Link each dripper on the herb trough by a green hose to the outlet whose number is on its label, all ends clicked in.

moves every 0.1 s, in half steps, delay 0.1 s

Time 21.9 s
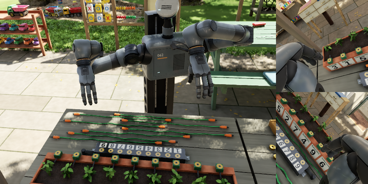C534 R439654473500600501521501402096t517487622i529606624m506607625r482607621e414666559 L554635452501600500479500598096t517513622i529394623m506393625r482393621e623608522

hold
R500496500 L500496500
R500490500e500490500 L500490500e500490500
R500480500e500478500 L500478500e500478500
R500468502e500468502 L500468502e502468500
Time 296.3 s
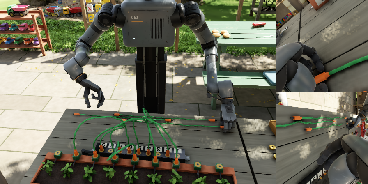C534 R435681489502578437595519526029t517524623i526570624m506570624r487540567e408641597 L605720480501600499497501600012t517474607i526434608m506456575r487460567e604645589

hold
Lt500497500i499505500
hold
Lt500499501i499504501
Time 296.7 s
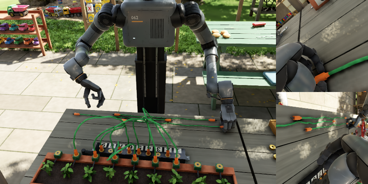C534 R435681489502578437595519526029t517524623i526570624m506570624r487540567e408641597 L605720479501600499497501600005t517469607i525439608m506456575r487460567e604645589

Lt500498501i499504501
Li499505500
L501506502502500500500t501499499i500502498
Lt501494496i499507495m500500497r500500498
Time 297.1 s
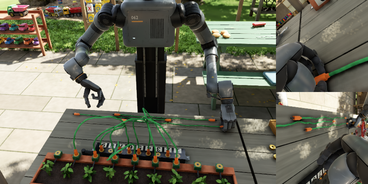C534 R435681489502577437595519526029t517524623i526570624m506570624r487540567e408641597 L605720479500600499497501600003t517468608i525443609m506456575r487460567e604645589

Lt502488494i499511493r500500497
Lt502487494i499512493m500500497
Lt503486495i499512494m500500497r500500497
Li499512494m500500497r500500497
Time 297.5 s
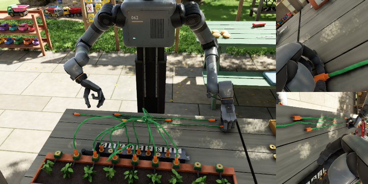C534 R435681489502578437595519526029t517524623i526570624m506570624r487540567e408641597 L605720479500600500497500600000t516467606i525444607m506456572r487460564e604645589

Lm500500497r500500497
Lm500500497r500500497
hold
Lm500500497r500499497
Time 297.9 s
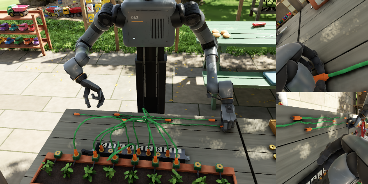C534 R435681489502578437595519526029t517524623i526570624m506570624r487540567e408641597 L605720479500600500497500600000t516466606i525444608m506456568r487460560e604645589

hold
L501500502m500500497r500499498
L500486502
L499466498
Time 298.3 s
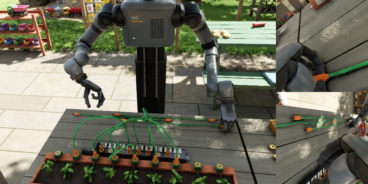C534 R435681489502578437595519526029t517524623i526570624m506570624r487540567e408641597 L605720480500600500497500600000t516466606i525444608m506456565r487458557e605645589

L486448488500502502500t504487494i499513492m500499499r500499499
L472438481497504503500
L455430466494504507500
L439426454496504509500
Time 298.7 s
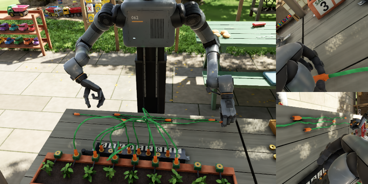C534 R435681489501578437595519526029t517524623i526570624m506570624r487540567e408641597 L601709477499600499498501600000t516466606i525444608m506455563r486457556e607643589

L430424448496506509500
L425422446494508509500
L425422446493508511500
L425422446493506511500
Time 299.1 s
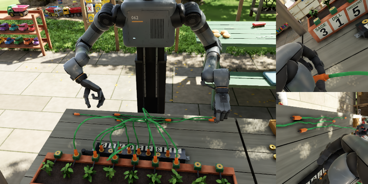C534 R435681489501578437595519526029t517524623i526570624m506570624r487540567e408641597 L585692466492599494503506600000t516466606i525444608m506455563r486457556e608646582

L425422446493506511500
L425422446493508511500
L425422446493508511500
L426420449493506511500
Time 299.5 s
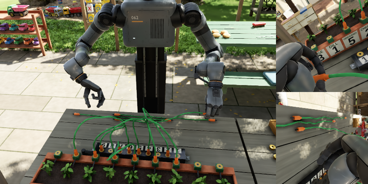C534 R435681489501578437595519526029t517524623i526570624m506570624r487540567e408641597 L569675454484598490507511599000t515466606i525444608m506455563r486457556e607650568

L424416457493506511500
L426414467493508511500
R502502500 L425410479493508511500
R508502500 L426406490493506511500
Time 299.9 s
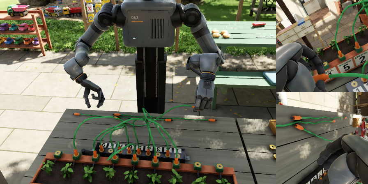C534 R435681489501578437595519526029t517524623i526570624m506570624r487540567e408641597 L553657445476596487511516598000t515466606i525444608m506455563r486457556e604652552

R518504500 L427404496495506511500
R528508503 L428404499495508511500
R538512503 L428404499493508511500
R545514503e516512500 L428404499493508511500
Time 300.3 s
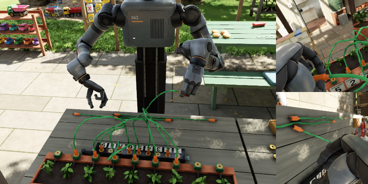C534 R440682489501578437595520526029t517524623i526570624m506570624r487540567e409642597 L537637444468593484515521597000t515466606i525444608m506455563r486457556e599651537

R547514501e518514500 L429406497493506511500
R549514502e516514500 L431410495493506511500
R549514504 L440422493493508511500
R549512504 L449434491493508511500
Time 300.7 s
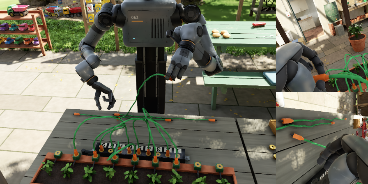C534 R450686489501578437595520526029t517524623i526570624m506570624r487540567e412645597 L521617444461590481517528595000t515466606i525444608m506455563r486457556e591647521

R545512503 L461448490496506509500
R538512503 L470460488496506509500
R528508503 L480472491496504507500
R518504500 L487482495497502505500
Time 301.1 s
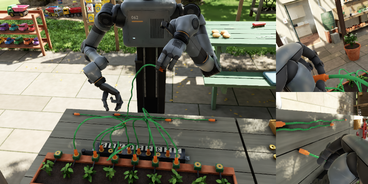C534 R459688490501578437595520526029t517524623i526570624m506570624r487540567e415647596 L513607441454587480520532593000t515466606i525444608m506455563r486457556e585643512

R510502500 L492492498t506487494
L498496500
hold
hold
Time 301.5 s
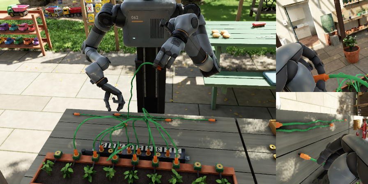C534 R461688490502577437595519526029t517524623i526570624m506570624r487540567e416648596 L512605441453586479520533592000t516466607i525444608m506455563r486457556e584642510

hold
hold
hold
hold
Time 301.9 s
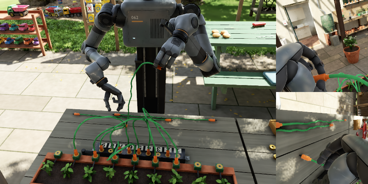C534 R461688490502578437595519526029t517524623i526570624m506570624r487540567e416648596 L512605441453586479520533592000t516466607i525444608m506455563r486457556e584642510

hold
hold
L500500500
R508506502
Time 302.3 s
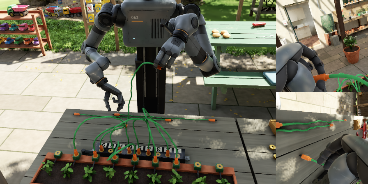C534 R461688490502578437595519526029t517524623i526570624m506570624r487540567e416648596 L512605441453586479520533592000t516466607i525444608m506455563r486457556e584642510

R530518505507502498500
R548530506512502495500e526520488
R555538503512502493500e531524483
R550544498512502495500e526522480
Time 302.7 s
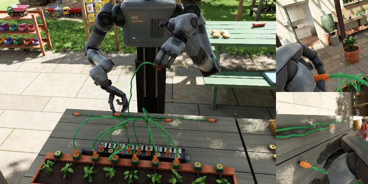C534 R468693491503581441595516526029t517524623i526570624m506570624r487540567e418650594 L512605441453586479520533592000t516466607i525444608m506455563r486457556e584642510

R535548492514502495500e521520472
R523548483512502495500
R512544478508502494500
R505536479505502497500
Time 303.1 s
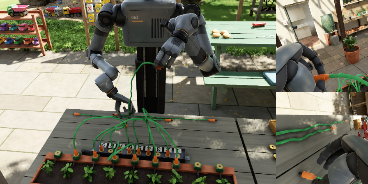C534 R475703489505585448596510526029t517524623i526570624m506570624r487540567e423654589 L512605441453586479520533592000t516466607i525444608m506455563r486457556e584642511

R501522486
R502510492
R501504496
hold
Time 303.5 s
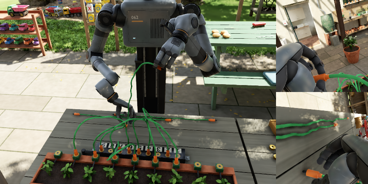C534 R475708486506586450596509525029t517524623i526570624m506570624r487540567e424655585 L512605441453586479520533592000t516466607i525444608m506455563r486457556e584642511

hold
hold
R499508496
R498514491499500498500t500502500i500499500m500498500
R500514492t500504500i500497500m500496500
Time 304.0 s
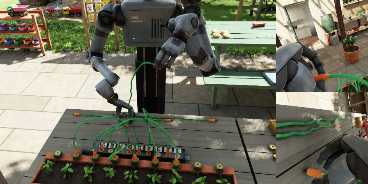C534 R475709485506586449596509525029t517524623i526570624m506570624r487540567e425656584 L512605441453586479520533592000t516466607i525444608m506455563r486457556e584642511

R499508494i500497500m500496500
R501504496t500503500i500497500m500496500
Rt500503500i500497500m500496500
R500500500i500497500m500496500
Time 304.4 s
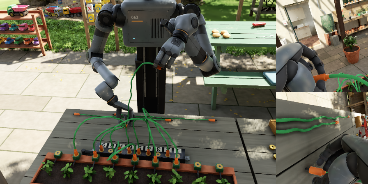C534 R475711484506586449596508525021t517528623i525567624m506565624r487540567e425656583 L512605441453586479520533592000t516466607i525444608m506455563r486457556e584642511

R500500500500498500500t500503500i500497500m500496500
Ri500497500m500496500
Rt500503500i500497500m500496500
Rt500503500i500496500m500496500
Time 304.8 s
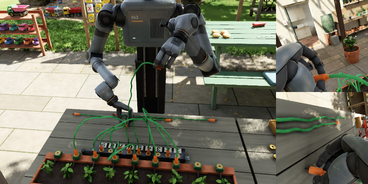C534 R475711484507586449596508526014t517531623i525563624m506560624r487540567e425656583 L512605441453586479520533592000t516466607i525444608m506455563r486457556e584642511

Ri500496500m500496500
Rt500503500i500496500m500495500
Rt500498500i500501500m500495500
Rt500499500i500499500m500499500
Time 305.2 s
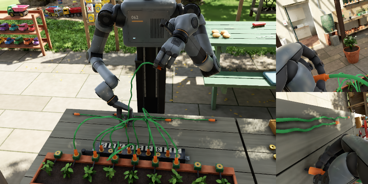C534 R475711484507586449596508526008t517533623i525560625m506555625r487540567e425656583 L512605441453586479520533592000t516466607i525444608m506455563r486457556e584642511

Rt501509498i500496499m500497498r500500499
Rt502518495i499491498m500494496r500500497
Rt501512496i500495498m500496497
Rt501513496i499493498m500494498r500500497
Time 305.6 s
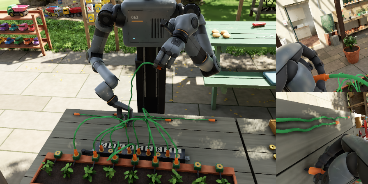C534 R475711484507586449596508526005t517535623i525559625m506554624r487540565e425656583 L512605441453586479520533592000t516466607i525444608m506455563r486457556e584642511

Rt502516495i499491497m500493497r500500497
Rt502517494i499490497m500492496r500500497
Rt502518494m500492496r500500497
Rr500500497
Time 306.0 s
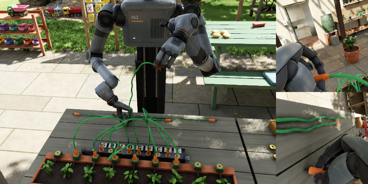C534 R475711484507586449596508526005t517535623i525559625m506554624r487541561e425656583 L512605441453586479520533592000t516466607i525444608m506455563r486457556e584642511

R500490500498502501500t502519493i499489496m500491496 L514514501502500500500
R500472500493504504500r500501497 L540544504505500503500
R499454494488504507500t502520493 L566572506507500504500
R502436484484506508500i499488496m500491495e506502510 L581586507509500506500
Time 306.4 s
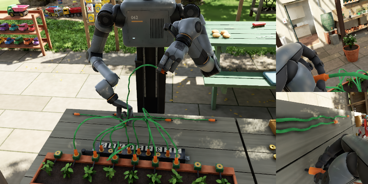C534 R475707484504584446596510524004t517535623i525559625m506553624r487541558e425656584 L517611441452585482520531593000t516466607i525444608m506455563r486457556e586645515

R499420471484506508500t503521492m500490495r500501499e507506496 L584592508509500506500
R496406458484506508500e504506476 L585594506509498506500
R494398447484508508500t503522491i499487495r500501499e500506459 L585594506511498505500
R497398444486508507500m500489494e501506447 L582594508511500505500
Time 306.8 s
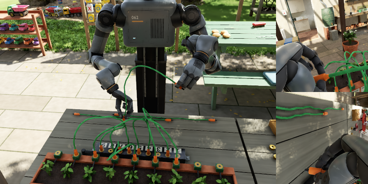C534 R474689476497577436596519518004t517536623i525559625m506553624r486542557e425656583 L535630443448584486518526595000t516466607i525444608m506455563r486457556e594653534

R508398444486506507500t503523491i499486495e506506435 L584596508509500506500
R524402446484506508500e513506429 L584594508509500506500
R542408448484506508500t503524490e521506423 L576596510511498505500
R559414451484508508500t503525490m500489494e531504415 L561600513511498505500
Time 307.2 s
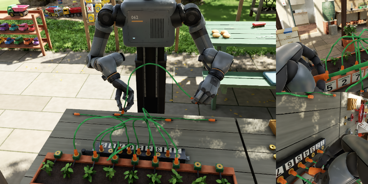C534 R477667464489569428596526511003t517536623i525559625m506553624r486543556e427658570 L553651445444582493517520597000t516466607i525444608m506455563r486457556e598654551

R570416451484508508500i499485494e541500409 L539606518509500504500
R576418453484506508500e546494406 L513610524509500506500
R577418453484506506500e550486405 L495614530509498506500
R577418453484506506500 L484618533509498504500
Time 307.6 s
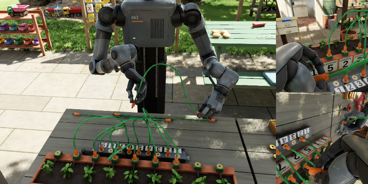C534 R492649453482559421594533502003t516536623i525559625m506552624r486543556e435658550 L559674449440580498515514598000t516466607i525444608m506455563r486457556e598656561

R575422455484506506500e531460400 L479618534509500504500
R568428457486506507500e521452406 L480614532511500507500
R556440464488504505500e509450420 L483606527511500507500
R539458477491502504500e504458443 L487592519509500504500t506486494
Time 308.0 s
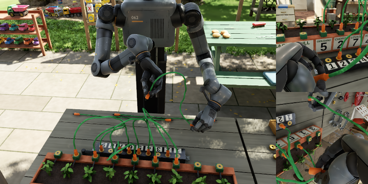C534 R507633444475549417592538494003t516536623i525559625m506552624r486543556e443650529 L555699456436577504514507599000t516466607i525444608m506455563r486457556e593658567

R522476487e501476469 L491574512509500504500
L495556505507498504500
R500498500498500500500 L498540501505498503500t502492497i499508496
R498500500 L500526502503500503500t499499500i500501500
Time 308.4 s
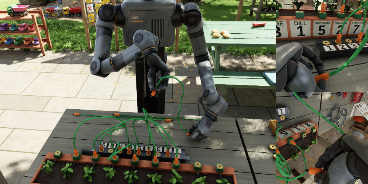C534 R511628441473546416592539492002t516536623i525559625m506551624r486543556e444644521 L553714459434574508514502599001t518467607i525444608m506455563r486457556e590659566

L500512500503500503500t499500500i500499500
L502504499t500501499i500499499
L506498499t500502499i500499499
L515490499t500502499i500498499
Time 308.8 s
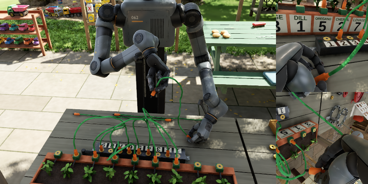C534 R511628441473546415592539492002t516536623i525559625m506551624r486543556e443644521 L553716459432573509514500599004t517469607i525442609m506455563r486457556e589659564

L528480497t500508500i501490500m500501504r500501503
L543468494t500511501i501486501m500500506r500502506
L554456497t501507501i501490501m500500506r500502508
L561444505m500500506
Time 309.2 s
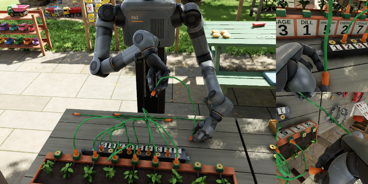C534 R511628441473546415592539492002t516536623i525559625m506551624r486543556e443644521 L560711458433573509514500599018t517478607i526431609m506455568r487459561e592658564

L561434519m500501505r500500504
L556424539m500501504
L549422553r500500502
L539424559
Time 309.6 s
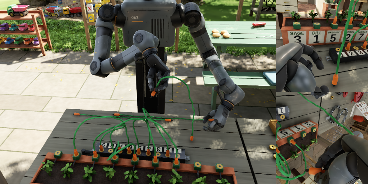C534 R511628441473546415592539492002t516536623i525559625m506551624r486543556e443644521 L573696463433573509513500599019t518479608i526429609m506456574r487460566e600654570

L530434555m500500501
L521454540
R500500500 L513474524
hold
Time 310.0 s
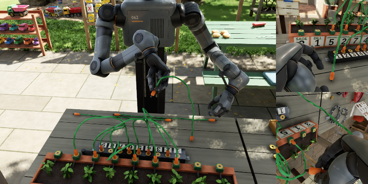C534 R511628441473546415592539492002t516536623i525559625m506551624r486543556e443644521 L579684474433573509513500599019t518479608i526429609m506456575r487460567e604649581

L500496500
hold
L500500500
Lt500500501i500499502
Lt499504507i500493509m500499510
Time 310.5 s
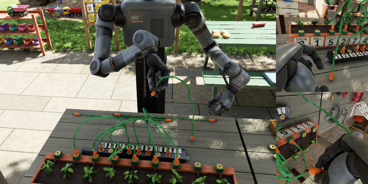C534 R511628441473546415592539492002t516536623i525559625m506551624r486543556e443644521 L579683474432573510514500599019t518479608i526429609m506456575r487460567e604648582

Lt499516514i501480515m500490530
Lt499528513i502474512m500463545
Lt500529506i502475504m500441537
Lm500454518
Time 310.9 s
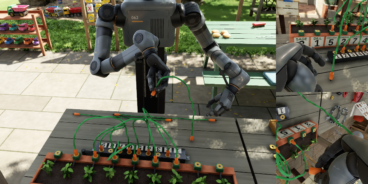C534 R511628441473546415592539492002t516536623i525559625m506551624r486543556e443644521 L579684474432573510514500599050t516494621i528409624m506446606r487460567e604648582

Lt501508499i501493499m500472502
Lm500488500
Lt500501500m500493500
hold
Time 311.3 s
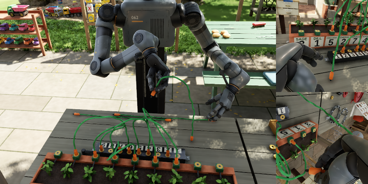C534 R511628441473546415592539492002t516536623i525559625m506551624r486543556e443644521 L579684474432573510514500599096t517513622i529393623m506396624r487460567e604648582

L500500500497504497500t500490502i499508502m500504500
L496500501484518488500t500488502i499512502m500510500
L492500500470532478500t500489501i499514501m500512500
L488500499463542474500t500489500i499511500m500512500e507500489
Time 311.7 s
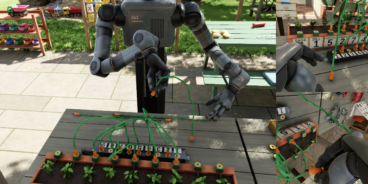C534 R511628441473546415592539492002t516536623i525559625m506551624r486543556e443644521 L579684474436576510519504598089t517505624i528401625m506398625r487460567e605648582

L485500501462546472500t500489500i499509499m500512500
L487500503460546470500t500488500i499510500m500512500
L489500503460546470500t500487500i499511500m500512500
L489502503460546470500t500489500i499512500m500512500
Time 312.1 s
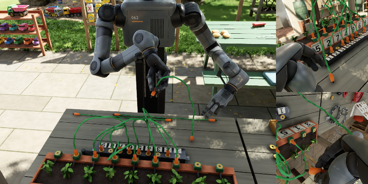C534 R511628441473546415592539492002t516536623i525559625m506551624r486543556e443644521 L577684474456590504552523582061t517492624i527415625m506414625r487460567e607647579

L487502503460548472500t500490500i499511500m500512500
L487502503460548472500t500492500i499505500m500505500
L489504503460548470500t500498500i500504500m500505500
L489504503458546469500t500497500
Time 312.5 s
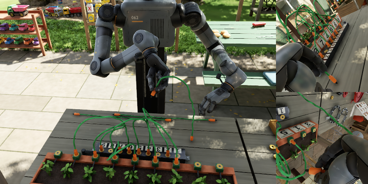C534 R511628441473546415592539492002t516536623i525559625m506551624r486543556e443644521 L575685474475596488581528551035t517479624i526428625m506427625r487460567e610645578

L490504506458546471500t500495499i500505499m500504499r500500499
L490504506460546470500t500498500i500501500m500501500r500501500
L490506506460546470500r500500501
L491506504460548470500r500500501
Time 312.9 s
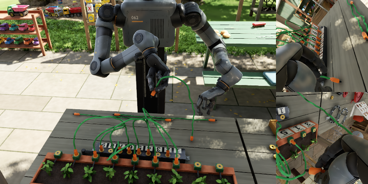C534 R511628441473546415592539492002t516536623i525559625m506551624r486543556e443644521 L573686474488593465598517512027t517475623i525432624m506431624r487460566e612643579

L491506502460546472500t500501500i500499500
L489506501463542474500
L486506499469536476500
L479504493478526482500
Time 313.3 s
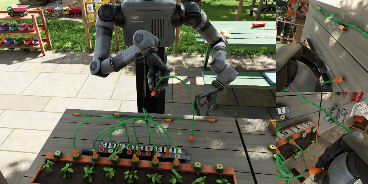C534 R511628441473546415592539492002t516536623i525559625m506551624r486543556e443644521 L571687474491581442597495477030t517476624i526430625m506430625r487460567e615640580

L472502487486516490500
L469500482495508497500
L472498481e489516477
L479500486500500500500
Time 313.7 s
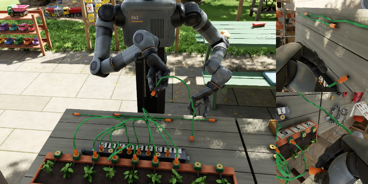C534 R511628441473546415592539492002t516536623i525559625m506551624r486543556e443644521 L566687471489575434592483465030t517477624i526430625m506430625r487460567e616640576

L485500492
hold
hold
L498504500
